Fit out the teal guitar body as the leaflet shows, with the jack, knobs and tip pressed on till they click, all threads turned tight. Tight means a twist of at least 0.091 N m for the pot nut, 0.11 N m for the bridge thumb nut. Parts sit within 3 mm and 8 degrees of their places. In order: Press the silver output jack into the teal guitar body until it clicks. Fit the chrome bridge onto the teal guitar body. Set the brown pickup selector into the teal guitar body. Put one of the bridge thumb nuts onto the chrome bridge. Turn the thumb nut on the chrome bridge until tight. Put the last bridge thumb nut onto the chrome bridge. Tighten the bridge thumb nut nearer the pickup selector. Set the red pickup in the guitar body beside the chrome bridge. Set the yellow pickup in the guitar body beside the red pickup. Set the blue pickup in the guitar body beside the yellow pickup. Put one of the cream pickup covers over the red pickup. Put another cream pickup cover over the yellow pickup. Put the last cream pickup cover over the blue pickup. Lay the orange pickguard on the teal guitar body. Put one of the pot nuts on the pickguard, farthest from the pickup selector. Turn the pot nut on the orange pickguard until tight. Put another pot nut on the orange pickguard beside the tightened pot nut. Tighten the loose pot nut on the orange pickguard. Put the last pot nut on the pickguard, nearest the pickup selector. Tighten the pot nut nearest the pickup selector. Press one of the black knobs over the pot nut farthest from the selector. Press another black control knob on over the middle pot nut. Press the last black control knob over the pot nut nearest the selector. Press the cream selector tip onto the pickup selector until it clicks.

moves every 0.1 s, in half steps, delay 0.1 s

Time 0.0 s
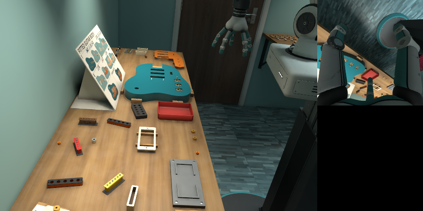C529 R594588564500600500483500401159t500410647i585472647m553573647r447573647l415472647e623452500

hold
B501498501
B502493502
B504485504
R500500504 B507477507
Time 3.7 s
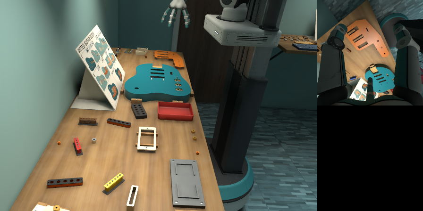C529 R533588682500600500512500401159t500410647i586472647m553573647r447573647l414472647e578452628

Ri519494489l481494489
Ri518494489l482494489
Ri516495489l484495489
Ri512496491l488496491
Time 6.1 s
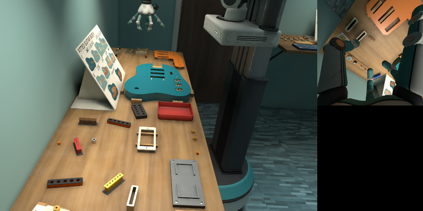C529 R483601681501600500490500401072t500448647i613463629m523532642r477532642l387463629e548470639

R428516498501512502500t500511494m494492492r506492492
R428516498499512503500t500511490m494492496r506492496
R428516498499512503500t500511488m494492499r506492499
R428518498500512500500t500510492m494491500r506491500
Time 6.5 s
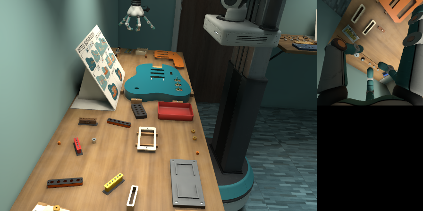C529 R465605681500600500479500402042t500464637i613463629m515521633r485521633l387463629e536481640

R428518498500512500500t500510496m497496500r503496500
R430524497501512502500t500508498m497496499r503496499
R433528498501512502500t500507499m498498500
R440538499501510502500t500505500r501498500
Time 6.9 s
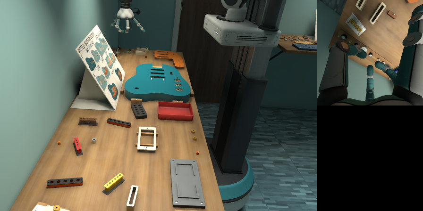C529 R449611680501600500471500404026t500475633i613463629m511515633r489515632l387463629e527494641

R445546500501508502500t500506500
R458552498501508502500t500505500
R470552498501506502500t500501499m499498499r501498499
R483548498501506502500t500503497i497501502m498496497r503496497l503501502
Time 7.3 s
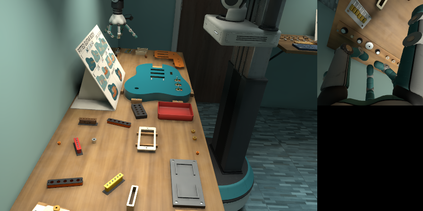C529 R440622680501600500465500406021t500481633i613463629m510514633r489514633l387463629e520509642

R493540499t500502500i500501500m501500500r501500500l500501500
R497530499499502503500i501500499m501501501r499501501l499500499
R500520500m501502501
R502510499500502500500
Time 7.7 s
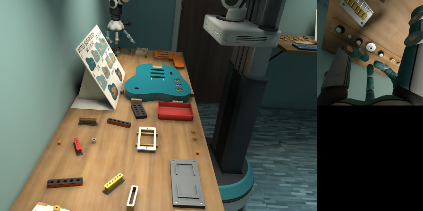C529 R438629680500600500464500407018t500483632i613464629m510514633r490513632l387464629e518515643

hold
hold
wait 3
R504494498
hold
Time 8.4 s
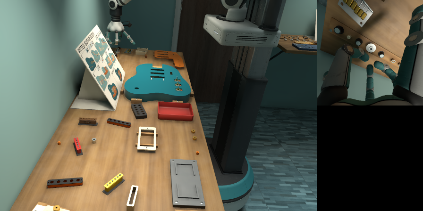C529 R438629680500600500463500407019t500483632i613464629m510514632r490514633l387464629e518516643

hold
hold
R509516500
R515534503
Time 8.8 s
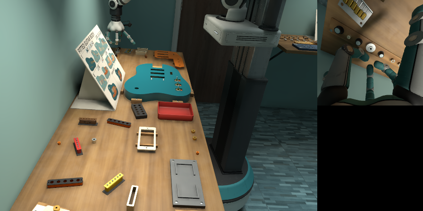C529 R438629680500600500463500407019t500483632i613464629m510514632r490514633l387464629e518515643

R518548504
R513550502501498502500
R509544500
R504528500
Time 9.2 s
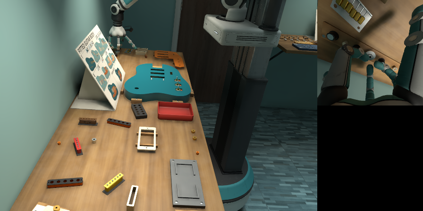C529 R441640681500600500464500407019t500483632i613464629m510514632r490514633l387464629e518521644

R502512499
hold
hold
Rr500501500
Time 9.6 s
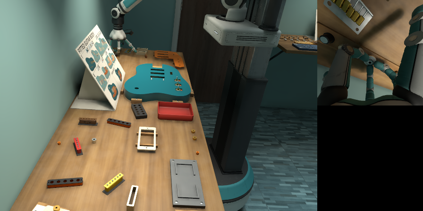C529 R441642681500600500464500407019t500483632i613464629m510514632r490514632l387464629e518522644

Rt500499500
R504500498
R504502498
Rr500501501
Rt500500501
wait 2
Rt500502501m499498501r502498501
Rt500504501m498496501r503497501
Rt500505500m497496500r503496500
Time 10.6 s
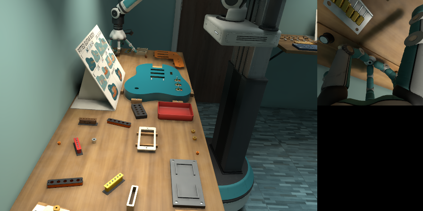C529 R441642681499600500464500407016t500485633i613464629m510513633r491513633l387464629e518522644

Rt500505500m497496500r503496500
R503504501t500500499m496495500
Rt500499499r500500499
Rm496495499
hold
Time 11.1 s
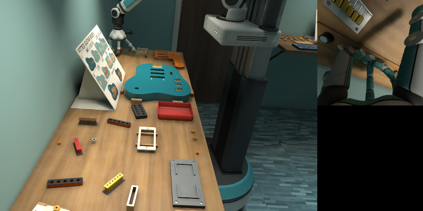C529 R441642681500600500464500407011t500485633i613464629m507509633r492510633l387464629e518522644

Rt500504498i499500501m499498498r503497498l501500501
Rt500507496i495501505m497496497r505494497l505501505
Rt500509494i494502505m496494495r506493495l506502505
Ri494502505l506502505
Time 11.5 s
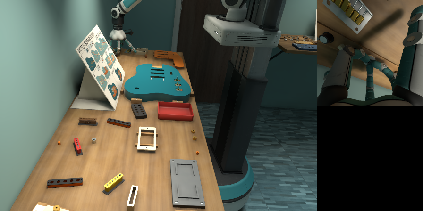C529 R441642681500600500464500407009t500486632i611464631m507509632r493510632l389464631e518522644

R504498500i494502505l506502505
R504492500i494502505l506502505
R504474498i494502504l506502504
R503448494500502500500i494502504l506502504
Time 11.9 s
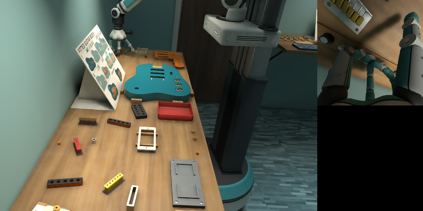C529 R441642681500600500464500407009t500486632i603467638m507508633r493510632l397467637e518522644

R510432472500508500500i494502504l506502504
R520432437500518500500i493502504m495495495l507502504
R530448404500526500500
R535470385500532500500t500507495r504493494
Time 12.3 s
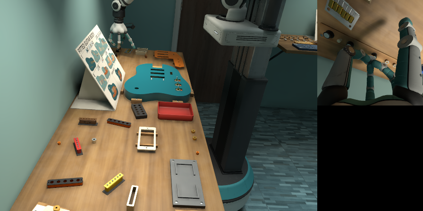C529 R444629672499600500455500411009t500486632i595469642m507508633r493510632l405469642e520508640

R538488377499538498500i496501502l504501502
R538494377499542498500
R538498377500546500500
R539498376498548501500
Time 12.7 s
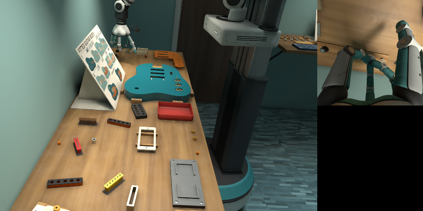C529 R452627643500600501428500430009t500486632i591470645m507508633r493510632l409470645e522491625

R539498376497548499500i498501501l502501501
R538498379497548499500
R537500380500548500500
R538500379500548500500
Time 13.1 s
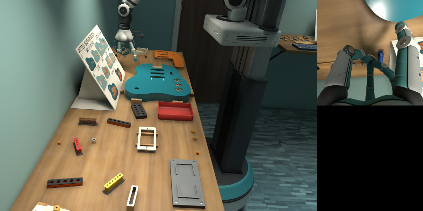C529 R460627616500600501409500460009t500486632i589471645m507508633r493510632l411471645e525484611

R538498377498546501500
R538498379497544499500
R537498380497540499500r504492494
R538500379497536499500
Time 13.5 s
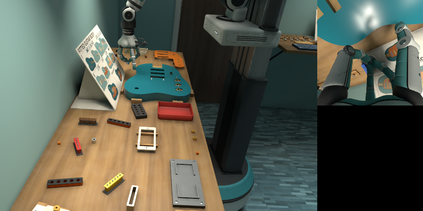C529 R467627593500600501401500487009t500486632i589471645m507508633r493510632l411471645e527482601

R538498379498528501500
R537498380498518501500
R537498380498510501500
R538500381
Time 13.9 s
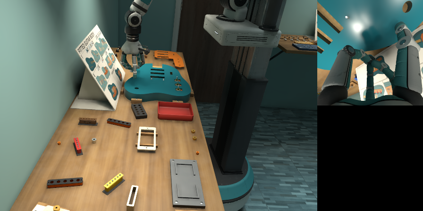C529 R475627567499600501400499505009t500486632i589471645m507508633r493510632l411471645e531480587

R537502384499500498500
R534504392m495496496r504491493
R526510415
R519516444
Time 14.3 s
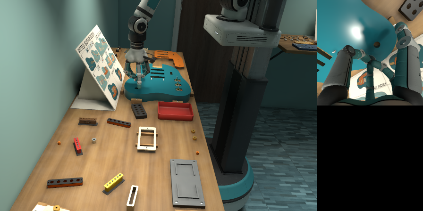C529 R483628543500600501400500506009t500486632i589471645m507508633r493509632l411471645e535482573

R511514471
hold
R502500499
hold
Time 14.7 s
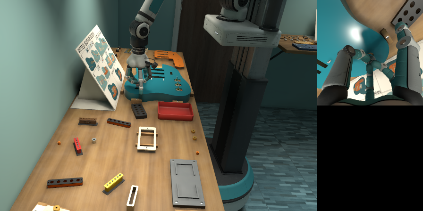C529 R484631537500600501400500506009t500486632i589471645m507508633r492509632l411471645e535485568

hold
hold
R502496504
R501496506
hold
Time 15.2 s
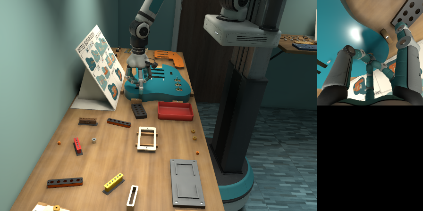C529 R484630537500600501400500506009t500486632i589471645m507508633r492509632l411471645e535485568

hold
hold
Ri505499497m496496496r504493494l495498497
Ri506498496l494498496
Ri507498496l493498496
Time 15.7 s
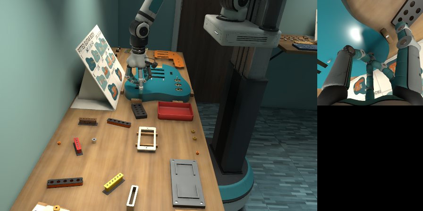C529 R484630537500600501400500506009t500486632i592470643m507508633r492509632l407470643e535485568

Ri507497496l493498496
Ri507497495l493498495
Ri506498496l494498496
Ri506498496l494498496
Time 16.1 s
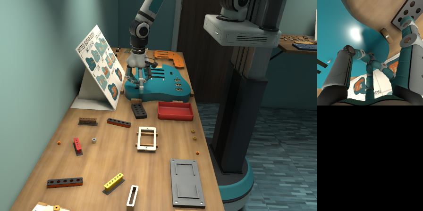C529 R484630537500600501400500506009t500486632i599467639m507508633r492509632l401468639e535485568

Ri506498495l494498495
hold
hold
R496506502
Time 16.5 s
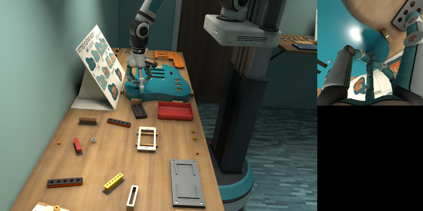C529 R484630537500600501400500506009t500486632i605466634m507508633r492509632l395466634e535485568

R494514501498500501500
R496514502
R501512502
R502510504
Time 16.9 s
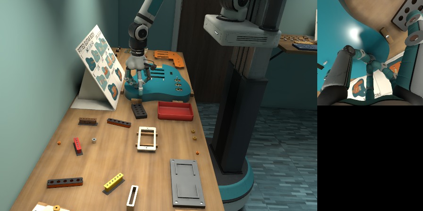C529 R483633537500600500400500506009t500486632i606465633m507508633r492509632l394466633e534487568

R501508502
R501504502
R501504502
hold
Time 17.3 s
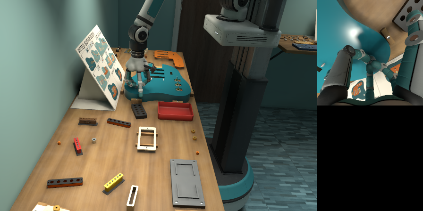C529 R483635537500600500400500506009t500486632i606465633m507508633r492509632l394466633e533488567

hold
hold
R502506504
R502516504
R501520502
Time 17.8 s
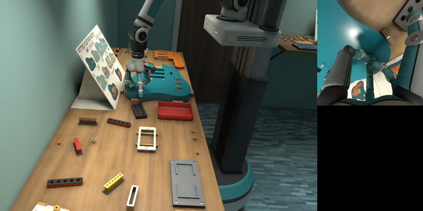C529 R483637537500600500400500506009t500486632i606465633m507508633r493509632l394466633e532489567

R501522502i505499496r503496497l495498496
R501526502t500506497m497497498
R502528504m497497498r503496498
R502526504i502499498
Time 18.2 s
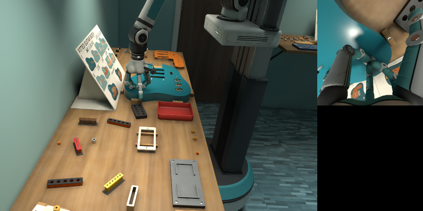C529 R483638537499600500400499506009t500485631i610464630m507508631r492509630l390464630e532491567

R502522504
R502512504
R502500504
R502498504
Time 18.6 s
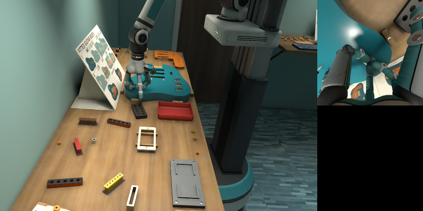C529 R483638537500600500400500506009t500486631i610464630m507508631r492509631l389464630e532490567

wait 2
Rt500503498i501500500m498498498r502498498
Rt500500499i501500500m500500499r500500499
Rt500499500i499500500m500501500r500501500
Rt500499500m501501500r499501500
Rt500499500m501501500
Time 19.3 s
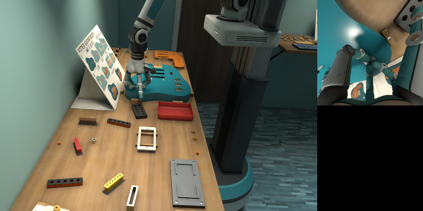C529 R483637537500600500400500506010t500485632i610464630m507509632r492509631l389464630e532490567

Rt500498500m501502500r499502500
Rt500494501m503505501r497505501
Rt500491501i502500499m506510501r496507501l499500500
Rt500491501i501500501m507510501
Rt500493502i503499498r498504501
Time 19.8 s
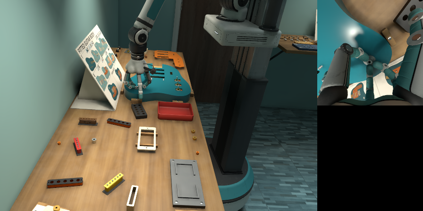C529 R483638537500600500400500506023t500478631i609464631m511515632r489514632l388463629e532490567

R501492502t500497501i503499499m502503501
R501480502t500503500m499499500l499500500
R501464502t500504500m498498500
R504452503t500504500
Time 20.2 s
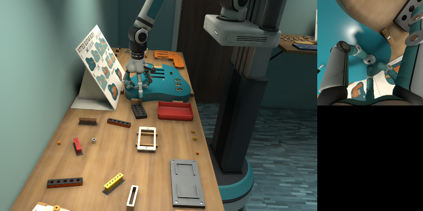C529 R483635537500600500400500506030t500476633i613463629m514519632r487517632l387463629e533487568

R504450503
R502460504
R501474502
hold
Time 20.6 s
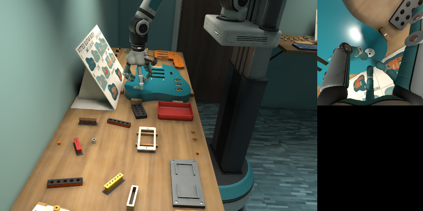C529 R483627537500600500400500506027t500478633i613463629m513518632r487517632l387463629e536482570

hold
hold
Rt500497503m502502503r498503503
Rt500483512m510514512r490514512
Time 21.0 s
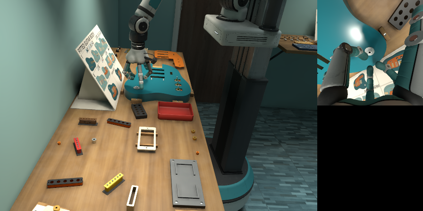C529 R483626537500600500400500506029t500478633i613463629m513518633r487518633l387464629e537482570

Rt500459517m525534517r476534517
Rt500446511m531543512r469543512
Rt500451501m528538502r472539502
Rt500470496m518524497r482525497
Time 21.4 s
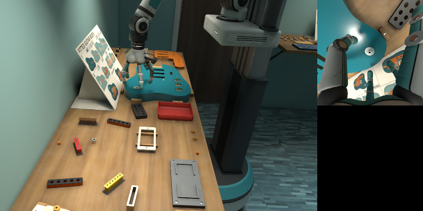C529 R483626537500600500400500506120t500430650i613463629m539554650r461554651l387464629e537482570

Rt500487497m510513497r490513497
hold
hold
R499498523t500509500m498497500r502497500
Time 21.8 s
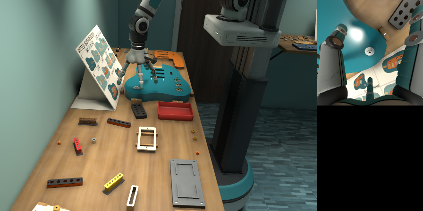C529 R483626537500600500400500506159t500410646i613463629m553573647r447573647l387464629e537482570

R495498549t500512500m495494500r505494500
R490498578t500512500m494492500r506492500
R487498601500502500500t500508499m494492499r506492499
R485498618t500506500m494492499r506492499
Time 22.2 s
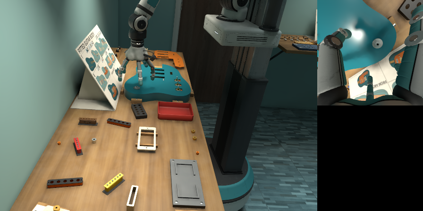C529 R482626549500600500400500506143t500423647i613463629m547565647r453565647l387464629e535480574

R484498625500502500500t500505500m494491500r506492500
R484498629t500504500m494491500r506492500
R484498629500502500500t500505500m493491500r506491500
R482498630503504501500t500506500m493491500r507491500
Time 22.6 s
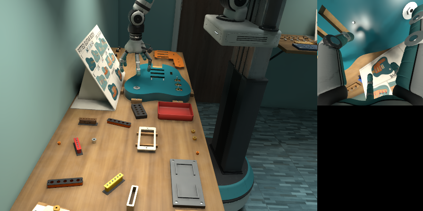C529 R478626575500600499400500507122t500430647i613463629m540554647r460555647l387464629e532478588

R484498629503504501500t500507500m493491500r507491500
R484498629t500508500m493491500r507491500
R484498629500504500500t500508500m493491500r507491500
R484500629t500508500m493491500r507491500
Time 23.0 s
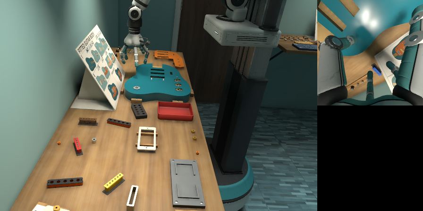C529 R474626603500600499400500510098t500439647i613463629m532544647r468544647l387464629e530477603

R481500629503504501500t500508500m493490500r507490500
R481498629503504501500t500509500m493490500r507490500
R483498628t500510500m493490500r507490500
R483498628500504500500t500511500m497496500r503495500
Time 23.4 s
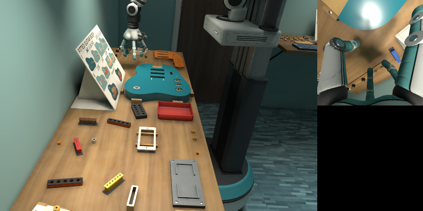C529 R469626633500600499401500513068t500451647i613463629m522531647r477531647l387464629e529481621

R483498628t500511500m497496500r503495500
R483498628503504501500t500511500m498497500r502497500
R483498628m500499500r501499500
R483498628503502501500t500508497i498501502m495492497r506492497l502500502
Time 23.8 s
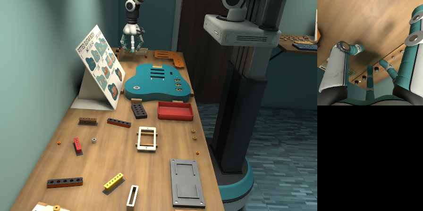C529 R465626657500600499401500515054t500463647i613463629m520527647r480527647l387464629e528485631

R485500627500502500500t500501500i501500500m499499500r501499500l501500500
R484500625500504500500t500500501
R484504625t500507498i498501502m497496498r503495498l501500501
R485516615503502501500t500500501i499500500m501501500r499501500l497499497
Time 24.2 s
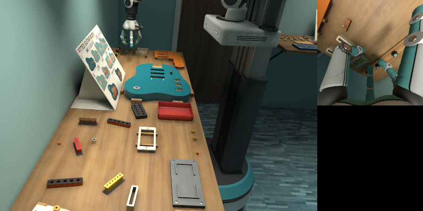C529 R461626688500600499401500517046t500468646i613464629m518524646r482524646l391464633e528498648

R488528598t500500501i500499500l497499497
R492534564i502499499l497499497
R497534531l497499497
R500520509
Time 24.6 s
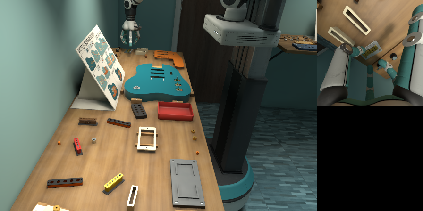C529 R459632703500600499402500517048t500468647i613463629m518525646r481525646l390464632e527510655

R502506499
Rl497499497
hold
hold
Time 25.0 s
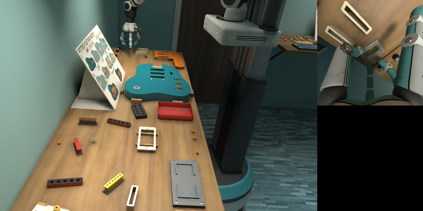C529 R458634703500600500402500517048t500468647i612464630m519526646r481525646l388464630e527512655

hold
R503496496
R502496495
hold
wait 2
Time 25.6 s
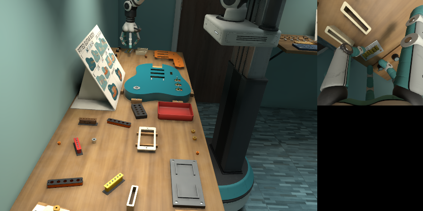C529 R458634703500600500402500517048t500468647i612464630m519526646r481525646l388464630e527512655

R504510498500502500500
R504524498
R505536497500502500500
R504536498
